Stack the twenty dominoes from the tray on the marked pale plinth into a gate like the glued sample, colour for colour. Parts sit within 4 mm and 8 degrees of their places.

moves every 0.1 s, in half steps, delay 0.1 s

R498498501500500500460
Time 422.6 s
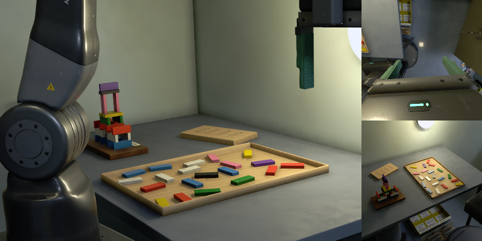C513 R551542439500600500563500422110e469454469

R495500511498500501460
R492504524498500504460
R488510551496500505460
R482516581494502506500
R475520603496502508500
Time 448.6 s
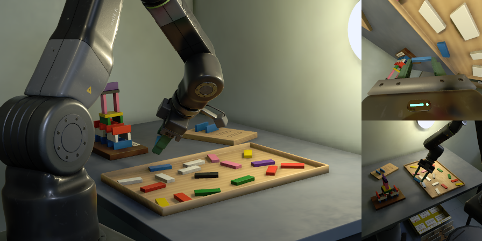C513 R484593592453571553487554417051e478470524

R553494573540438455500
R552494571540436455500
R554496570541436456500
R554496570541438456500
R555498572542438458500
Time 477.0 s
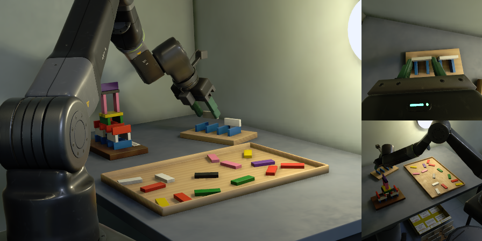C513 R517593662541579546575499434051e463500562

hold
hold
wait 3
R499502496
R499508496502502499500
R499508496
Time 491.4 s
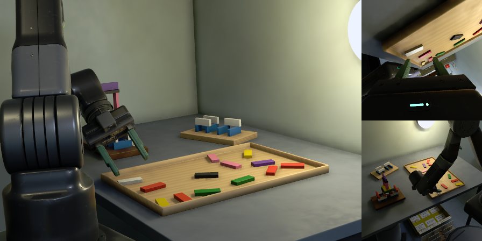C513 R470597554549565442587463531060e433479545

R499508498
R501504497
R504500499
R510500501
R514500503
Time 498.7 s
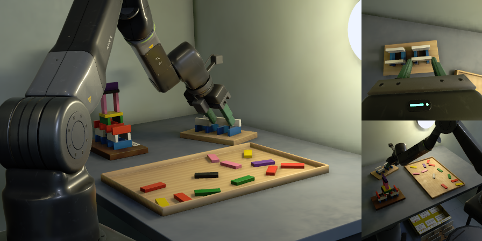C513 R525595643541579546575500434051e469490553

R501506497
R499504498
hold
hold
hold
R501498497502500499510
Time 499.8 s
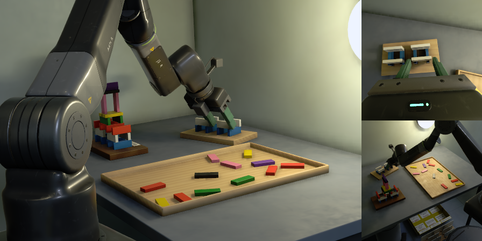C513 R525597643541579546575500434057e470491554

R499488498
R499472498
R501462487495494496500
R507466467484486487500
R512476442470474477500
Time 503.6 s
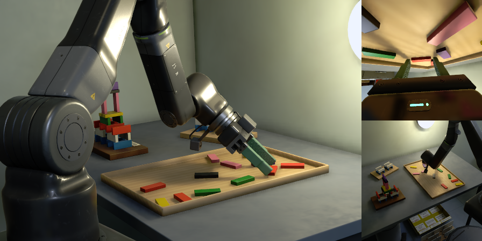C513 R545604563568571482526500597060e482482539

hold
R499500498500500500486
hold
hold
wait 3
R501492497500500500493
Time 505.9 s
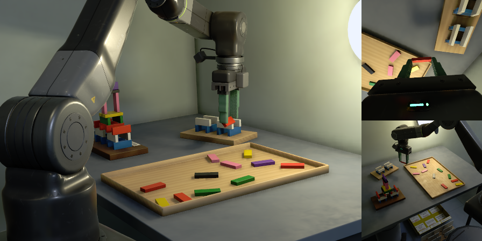C513 R527588617495600502549500587051e479489548

R467492606528516542500
R467494606529516541500
R467498603529516541500
R470500599530516538500
R475504586526514533500
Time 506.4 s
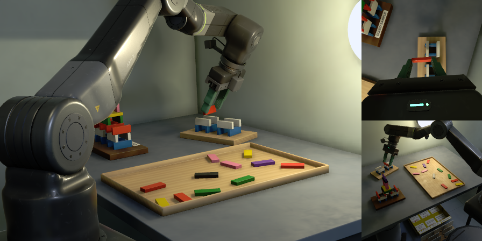C513 R516586649457584533561500579051e487506557

R481510565521512524500
R489514541514508517500
R494512516
R499508503
R501504497502502499500
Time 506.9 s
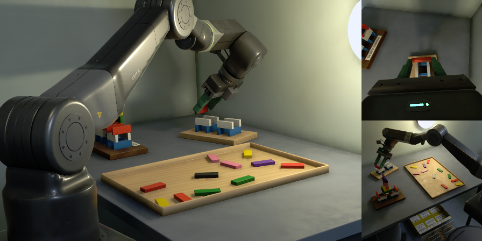C513 R512589662447571546566500575051e491518562

hold
R499498496500500500500
hold
R501498497
hold
hold
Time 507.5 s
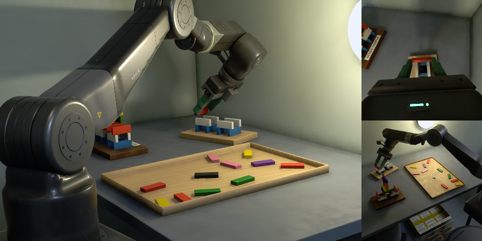C513 R512589662447571547566500575051e491518562

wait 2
R501502497
R502506496
R501506497
R499504496
R498504497
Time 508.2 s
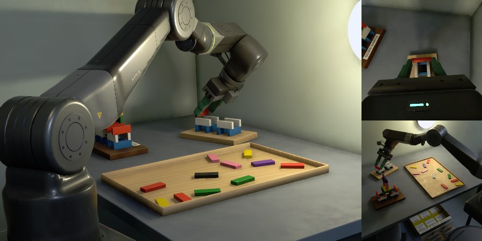C513 R512591662447571547566500575051e491519562

hold
hold
R501498497
hold
hold
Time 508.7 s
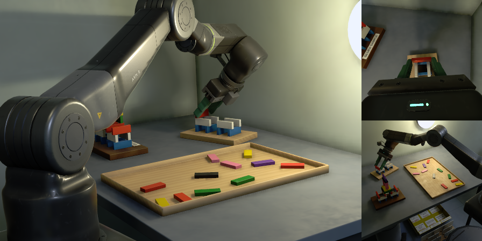C513 R512591662447571547566500575051e491519562

R501498497500500500510
R499498498500500500509
hold
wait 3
R499494496
R499482496
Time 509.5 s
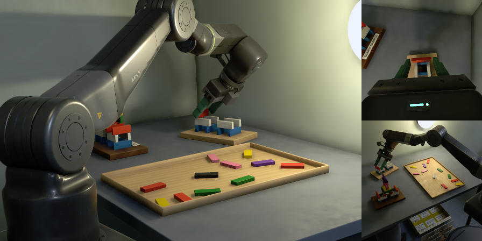C513 R512591662447571547566500575060e491519562

R498468494499500498500
R494466473493502493500
R486472447488504486500
R475480416480504477500
R469492391471504471500
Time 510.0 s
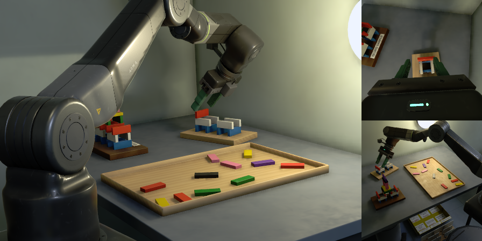C513 R511585657452576544567500574060e488508558

R467498378466506467500
R467502373465506465500
R467504373465506465500
R467506373465506465500
R465508374465506468500
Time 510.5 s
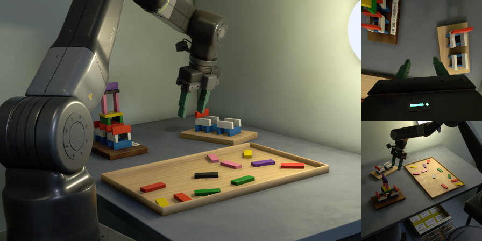C513 R502585625480596521571500570060e471482544

R465508374463506469500
R467510373462508468500
R467512373462508468500
R468514375463506469500
R468514375463506469500
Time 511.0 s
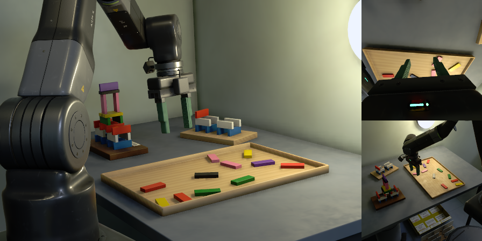C513 R494587594507599492575500566060e457470534

R465516375463506469500
R466520376462506472500
R468522382463508474500
R470526390466508474500
R476530413472504480500
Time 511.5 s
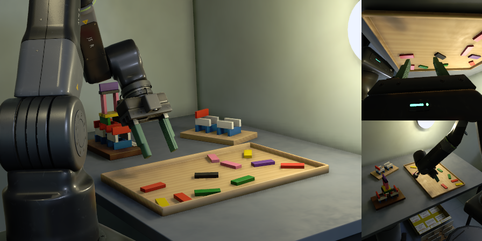C513 R485593557534583456579500561060e447469533

R484530439480502487500
R492522467
R498514487496502498500
R499506496
hold
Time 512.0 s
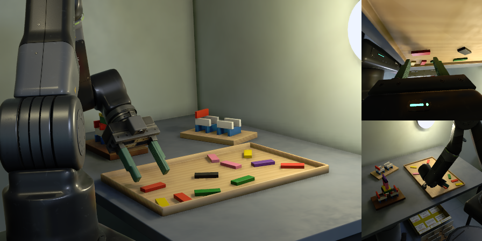C513 R481600543542571443581500559060e443475541

hold
hold
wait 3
R500508500501500502500
R500516500
R501516497
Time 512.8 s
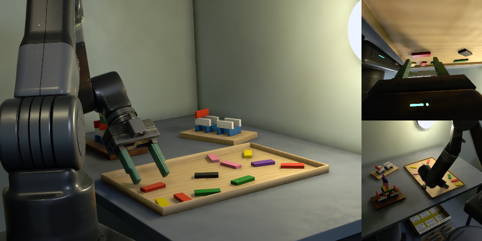C513 R481601543541571443581500559060e443475542

R501514497
R501510497
R500506500
hold
hold
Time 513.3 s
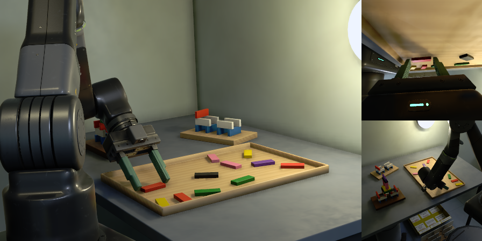C513 R481604543541571443581500559060e443478545

hold
R501498497500500500486
hold
hold
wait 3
R499494498
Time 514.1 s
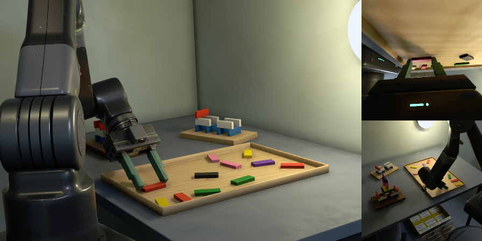C513 R481604543541571443581500559051e443478545

R499482498500500500493
R504470507504500502504
R511464524509498506500
R520464552518498512500
R531466583528496520500
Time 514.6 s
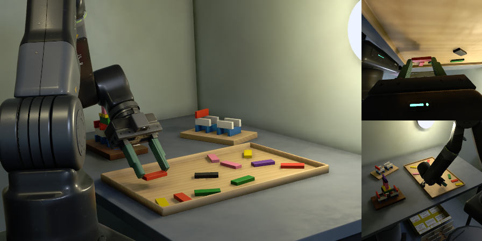C513 R482598548539575447580500559051e444474540

R538470604534494526500
R541474612537494526500
R540478615538492528500
R542482614539492530500
R543484616539494530500
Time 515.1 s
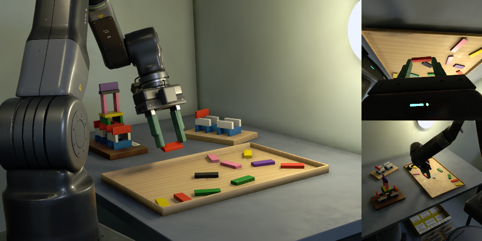C513 R492591577519595476577501564051e453469532

R541486617537494531500
R541488617537494531500
R540490615537494531500
R540490615535494532500
R540490615535494532500
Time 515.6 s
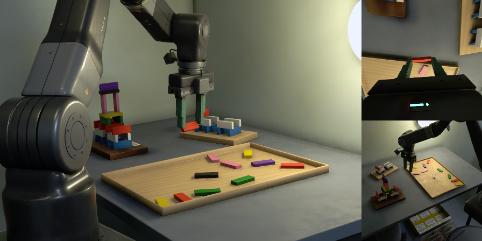C513 R503587610490599510573500568051e467475538

R540492615536494533500
R539494613535494535500
R538498612535494535500
R536500608532494534500
R532504592529494529500
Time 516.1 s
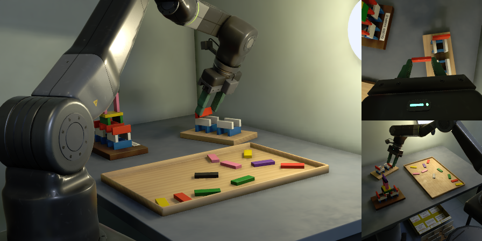C513 R514586642460584537568500573051e484495550

R524510568522496522500
R511512543513498516500
R503514519506500508500
R501508504
R499502498
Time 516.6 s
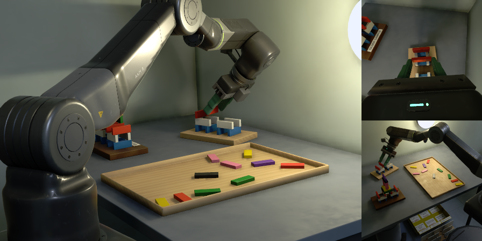C513 R519589656447571547566500575051e495516558

hold
hold
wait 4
R501502497
R501508494
R501510494503500501500
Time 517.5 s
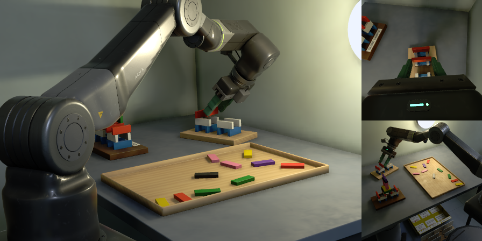C513 R519589656447571546566500575051e495517559

R501506497
R499502498
R499500498
hold
hold
R499498496500500500510
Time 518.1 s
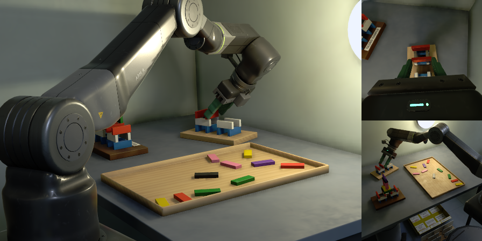C513 R519591656447570547566500575051e495517559

R499498496500500500509
hold
R499498498
hold
hold
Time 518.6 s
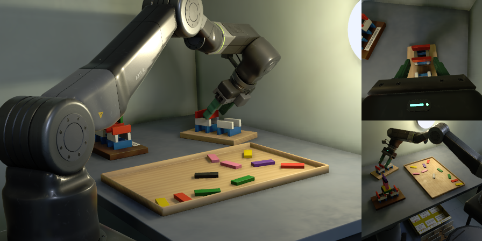C513 R519591656447570547566500575060e495517559

R501488497
R501472497
R506462484499504498500
R515466461499512498500
R529476431499522498500
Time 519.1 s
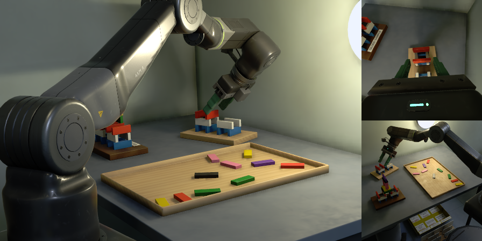C513 R520587655448571547567500574060e495514557

R540486401496532498500
R546496385496538498500
R549504381496540498500
R550508380495540496500
R550510380493540497500
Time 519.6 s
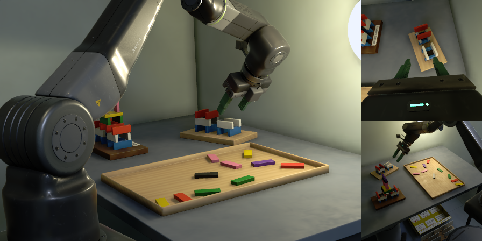C513 R531584630465573559586500550060e495490539

R549512381494540499500
R549516381494540499500
R549520381494538499500
R550522383494538499500
R549526386494538499500
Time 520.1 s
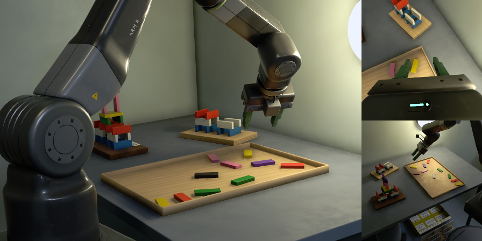C513 R545589597490576564599500514060e496477522

R545530391493536500500
R538534408494530502500
R526536435496524501500
R515532461497514499500
R505520482499506498500
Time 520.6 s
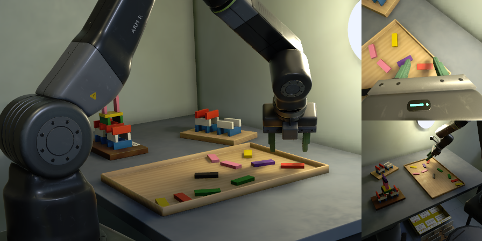C513 R557597571510579561599501484060e500475512

R501508494
R499502498
hold
hold
hold
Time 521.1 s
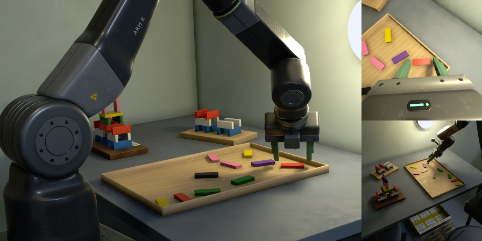C513 R558600569512579560598500481060e502476512

hold
hold
R498498501
hold
R497498499
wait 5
R499506498
R499514498501502502500
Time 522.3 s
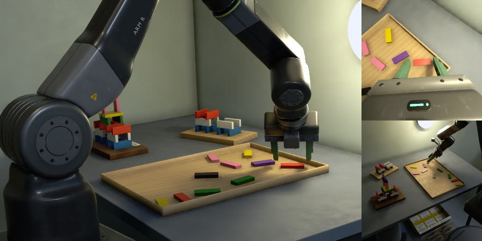C513 R558601569512579560598500481060e502476512

R500516500
R498514501
R497508499
R497504499
hold
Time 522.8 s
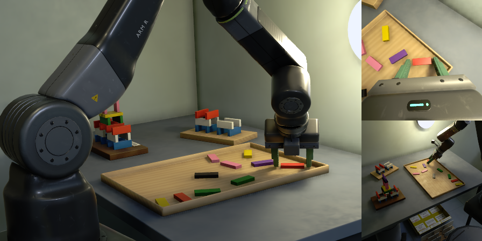C513 R558604569512579560598501480060e504478513

hold
R499498498
hold
R499498498500500500486
hold
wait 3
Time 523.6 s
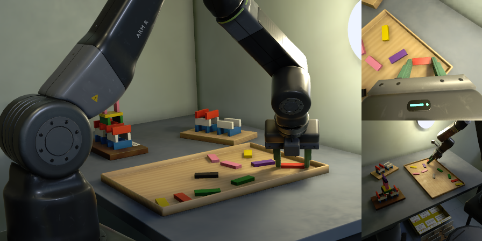C513 R558604569512579560598501480051e504479513

hold
R497496499502500499493
R497486499502500499504
R498476501500500500500
R495468511500506507500
R489464524502512518500
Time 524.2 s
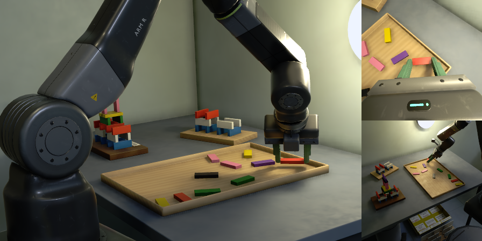C513 R558601569512579561598501480051e503477513

R480462547503522534500
R474466565505532547500
R470472578503538555500
R468476581501542559500
R466478583499542560500
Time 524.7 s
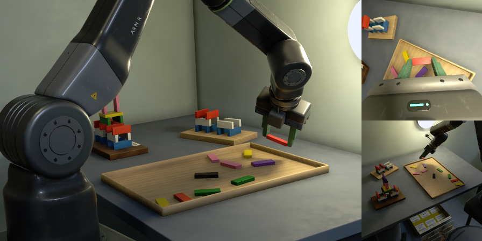C513 R552592585496579561581538455051e498476517

R467480584496542560500
R467484584493542562500
R467486584489542563500
R467486584486542562500
R465486585483542562500
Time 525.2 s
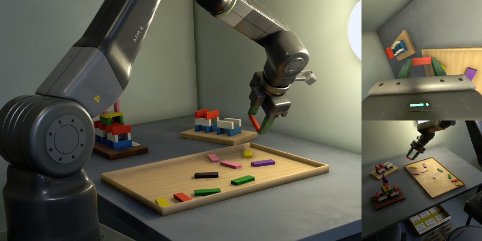C513 R542588609475576560525565428051e498483528

R465488585480540561500
R467492584478540560500
R467494584473538561500
R466494583472536559500
R468496579471536558500
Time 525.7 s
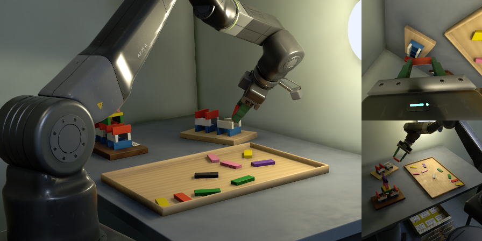C513 R533586633454570555462541417051e500497542

R470500575472532552500
R476506559474524541500
R483510543479518530500
R491510523490512518500
R497508507497504507500
